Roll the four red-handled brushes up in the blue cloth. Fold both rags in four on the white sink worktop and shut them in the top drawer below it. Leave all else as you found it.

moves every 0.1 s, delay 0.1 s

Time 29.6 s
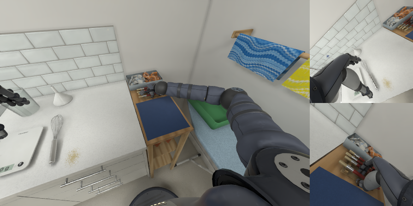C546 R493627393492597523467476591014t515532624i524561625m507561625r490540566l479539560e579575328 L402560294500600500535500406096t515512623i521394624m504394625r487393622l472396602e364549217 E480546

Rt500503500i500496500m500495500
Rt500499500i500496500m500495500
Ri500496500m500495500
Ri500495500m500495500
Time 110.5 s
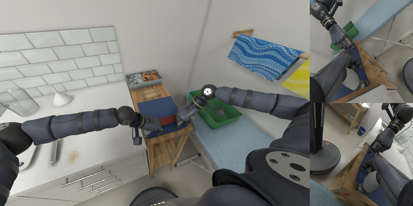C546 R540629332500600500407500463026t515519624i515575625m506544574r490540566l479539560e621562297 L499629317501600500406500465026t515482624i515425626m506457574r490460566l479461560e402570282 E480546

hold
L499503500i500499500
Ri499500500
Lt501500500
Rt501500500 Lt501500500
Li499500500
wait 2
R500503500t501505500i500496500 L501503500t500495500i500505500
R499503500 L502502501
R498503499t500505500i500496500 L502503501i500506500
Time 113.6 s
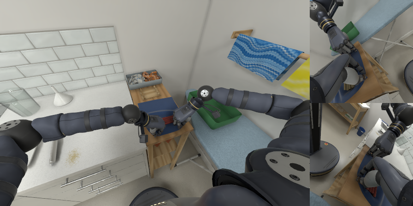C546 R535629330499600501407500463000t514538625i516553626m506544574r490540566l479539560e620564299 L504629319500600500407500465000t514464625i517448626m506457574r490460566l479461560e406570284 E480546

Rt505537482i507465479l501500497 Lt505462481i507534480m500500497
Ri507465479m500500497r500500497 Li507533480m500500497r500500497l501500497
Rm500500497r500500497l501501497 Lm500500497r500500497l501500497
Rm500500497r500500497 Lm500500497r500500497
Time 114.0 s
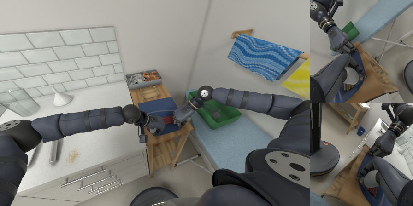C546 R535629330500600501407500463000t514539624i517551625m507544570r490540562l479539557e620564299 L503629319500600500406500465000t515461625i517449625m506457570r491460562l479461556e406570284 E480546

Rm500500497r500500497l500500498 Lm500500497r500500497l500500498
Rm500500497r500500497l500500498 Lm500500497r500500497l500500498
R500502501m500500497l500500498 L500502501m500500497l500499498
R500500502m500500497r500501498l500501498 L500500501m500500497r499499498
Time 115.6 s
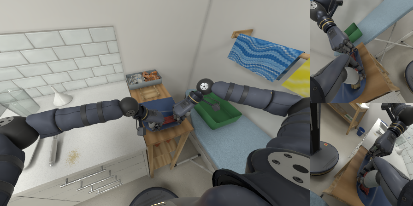C546 R534622333500600500407500463000t514539624i517551625m507545563r490543556l478542551e618563301 L502622322500600500407500465000t515461625i517449625m506455563r490458556l478458551e406566284 E480546

hold
hold
R499500500
hold
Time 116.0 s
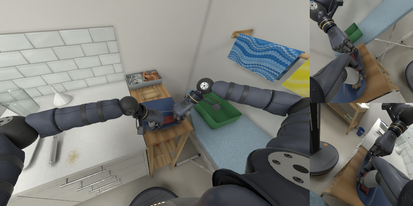C546 R534622334500600500407500463000t514539624i517551625m507545563r490543556l478542551e618563301 L502622322500600500407500465000t515461625i517449625m506455563r490458556l478458551e406566285 E480546

R499499502 L499499502
R499498504 L498498504
R498497505 L498497506
R498497506 L497498506
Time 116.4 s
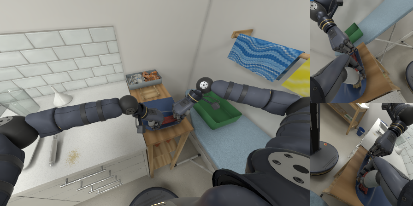C546 R533621335500600500407500463000t514539624i517551625m507545563r490543556l478542551e618563301 L502621323500600500406500465000t515461625i517449625m506455563r490458556l478458551e406566285 E480546

R497496507 L497497507500500501500
R497496507 L497497508
R497497508 L497497508
R497498509 L496497509
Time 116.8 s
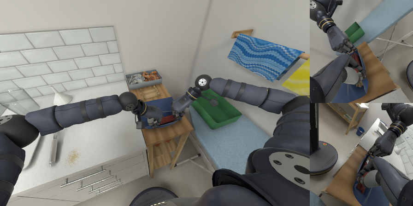C546 R532620338500600500407500463000t514539624i517551625m507545563r490543556l478542551e616564303 L501620327500600500406500465000t515461625i517449625m506455563r490458556l478458551e406565285 E480546

R496499509 L496498510
R496501510500500501500 L496501511
R496502510 L496503511
R497503510 L496503511
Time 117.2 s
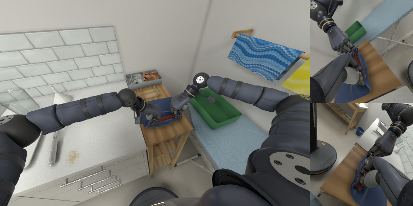C546 R531620342500600500407499463000t514539624i517551625m507545563r490543556l478542551e614565306 L499620331500600500406499465000t515461625i517449625m506455563r490458556l478458551e407566285 E480546

R497503510 L496503510
R496504509 L496503509501500500500
R497504509 L497504509e502500501
R497505507 L497505508e502500501
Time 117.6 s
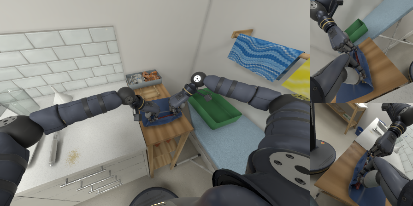C546 R529621346499600500407499463000t514539624i517551625m507545563r490543556l478542551e611567308 L497621335500600500406500465000t515461625i517449625m506455563r490458556l478458551e408567285 E480546

R498505506 L498505507
R498505505 L498505505
R498504505 L498504505
R498504505 L498504505
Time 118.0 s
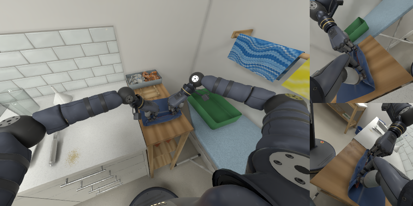C546 R528623349499600500407499463000t514539624i517551625m507545563r490543556l478542551e609568310 L496623338500600500406500465000t515461625i517449625m506455563r490458556l478458551e409568286 E480546

R499503503 L498503503
hold
hold
hold
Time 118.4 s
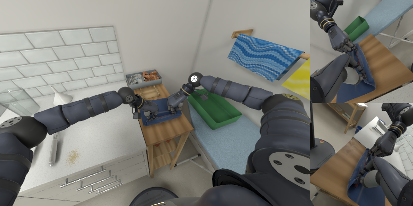C546 R528624350499600500407499463000t514539624i517551625m507545563r490543556l478542551e608569311 L496624339500600500406500465000t515461625i517449625m506455563r490458556l478458551e409569286 E480546

hold
hold
hold
R499501501 L500501501
R499501503 L499501502
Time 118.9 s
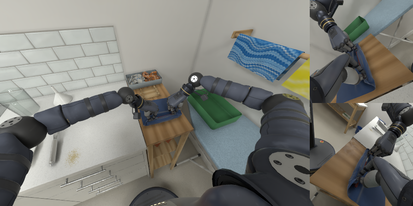C546 R528624350499600500407499463000t514539624i517551625m507545563r490543556l478542551e608569311 L496624339500600500406500465000t515461625i517449625m506455563r490458556l478458551e409569286 E480546

R499502504500500499500 L499501503
R499502503 L499501503
R499501503 L499502503
R499501503 L499501502
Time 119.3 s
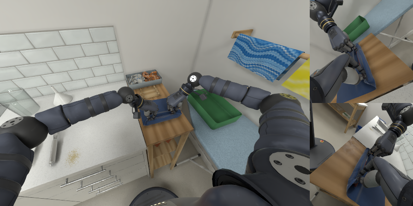C546 R527625351500600500407500463000t514539624i517551625m507545563r490543556l478542551e607569312 L495625340500600500406500465000t515461625i517449625m506455563r490458556l478458551e410569286 E480546

hold
L500500501
hold
L500500500
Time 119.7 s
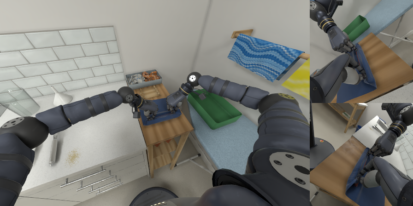C546 R527625352500600500407500463000t514539624i517551625m507545563r490543556l478542551e606570312 L495625341500600500407500465000t515461625i517449625m506455563r490458556l478458551e410569286 E480546

hold
Rt506535482i507466480
R501500501t504522490i504479489m500499503r500499502l500499501
R502500502500499500500t502498498i500506499m500498507r500498506l501498505
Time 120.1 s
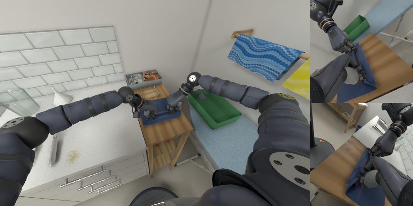C546 R527625352500600500407500463000t514539624i517551625m507545563r490543556l478542551e606570312 L495625341500600500406500465000t515461625i517449625m506455563r490458556l478458551e410569286 E480546

R502500502t501483500i498521500m500499507r500499506l500499505
R502500502t501480501i498523500m500500506r500499504l500499504
R502499502m500500502r500500502
R502499502t500494500i499506500m500500502r500500502l501500502
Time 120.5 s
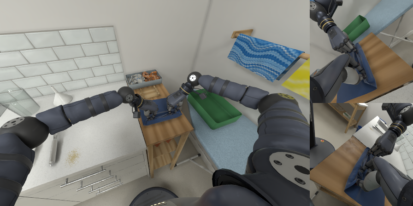C546 R528625353500600500407500462014t515526624i516568625m507544571r490541562l478540556e606570313 L495625341500600500406500465000t515461625i517449625m506455563r490458556l478458551e410569286 E480546

R502500502i499500500m500500503r500500502
R502500502i500499500r500500502l501500502
R502500502
R502500502r500499501
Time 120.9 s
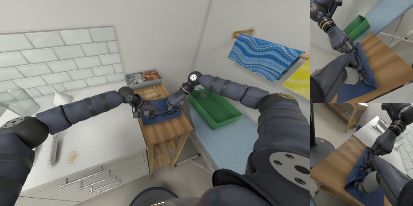C546 R529625354500600500407500462023t515520624i514574625m507543574r490541564l479540558e606570313 L495625341500600500406500465000t515461625i517449625m506455563r490458556l478458551e410569286 E480546

Rr500499501
hold
hold
R500499502
R500497504
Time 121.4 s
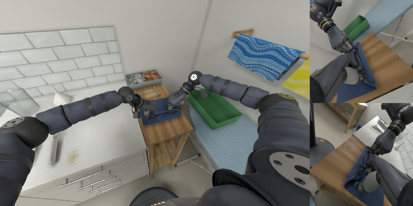C546 R529625354500600500407500462023t515520624i515574625m507543574r490540566l479539559e606570313 L495625341500600500406500465000t515461625i517449625m506455563r490458556l478458551e410569286 E480546

R499496506500501500500
R498496507
R498495507
R499494507e497495504
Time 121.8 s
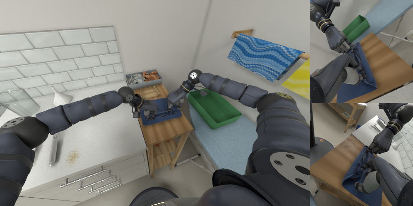C546 R529624357500600500407500463023t515520624i515574625m507543574r490540566l479539559e604570314 L495625341500600500406500465000t515461625i517449625m506455563r490458556l478458551e410569286 E480546

R499492506
R499491506
R499491506
R498491505
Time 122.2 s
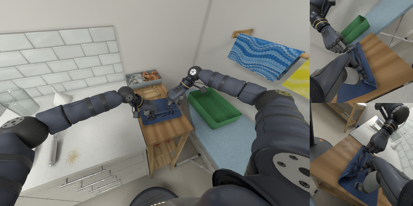C546 R529621359500600500407500463023t515520624i515574625m507543574r490540566l479539559e604568315 L495625341500600500406500465000t515461625i517449625m506455563r490458556l478458551e410569286 E480546

R498492504
R499493504
R499493504
R499494504
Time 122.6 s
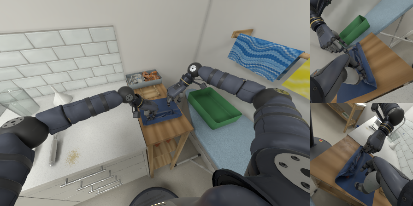C546 R528617362500600500407500463023t515520624i515574625m507543574r490540566l479539559e602567317 L495625341500600500406500465000t515461625i517449625m506455563r490458556l478458551e410569286 E480546

hold
hold
hold
L499502500499499499500
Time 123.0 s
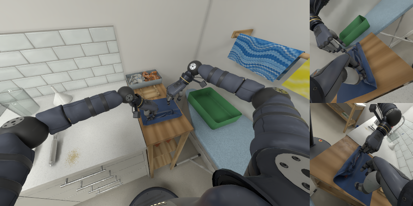C546 R528616363500600500407500463023t515520624i515574625m507543574r490540566l479539559e601567317 L495625341500600500406500465000t515461625i517449625m506455563r490458556l478458551e410569286 E480546

L499503500
hold
hold
L499502499500501501500t505468484i506529483m500500501
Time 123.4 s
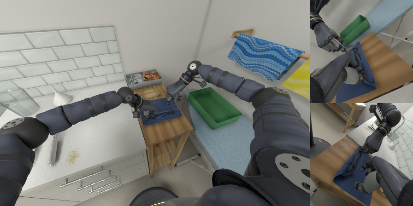C546 R528616363500600500407500463023t515520624i515574625m507543574r490540566l479539559e601567317 L495625341501600500407500464000t515461625i517449625m506455563r490458556l478458551e410570286 E480546

L498503499t502488494i502509495m500501505r500502502l500501501
L497503499t501512499i499484500m500501509r500502507l501502506
L496502499t500521500i498476500m500501509r500502509l501502505
L496502499t500525501i497473500l500501503
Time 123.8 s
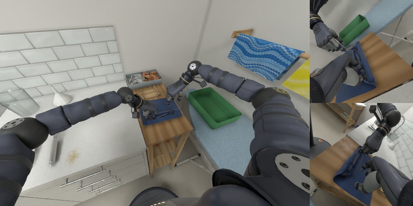C546 R528616363500600500407500463023t515520624i515574625m507543574r490540566l479539559e601567317 L494626341500600500407500465000t515464623i517443625m506456570r490460561l479460555e410570286 E480546

L496501500t500521500i498479499r500499503l500500502
L497501500t500507500i499486499m500500501r500499501
L497501500t500499500r500500501l500500502
L497500500t500492500i500497500l500500502
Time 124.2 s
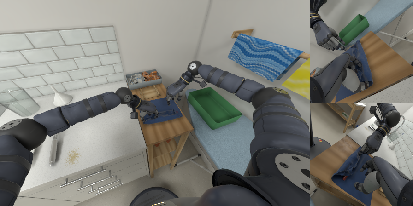C546 R528616363500600500407500463023t515520624i515574625m507543574r490540566l479539559e601567317 L493626341500600500407500464035t515487624i514417624m506457574r490459566l479461558e408570285 E480546

L497500500t501484498i501513500m500500499r500500499l500500501
L497501500t502474495i503526498m500500497r500500497l501500498
L497501500t503468490i504536492
L497500500t502478493i503524494m500500497r500500497l501499497
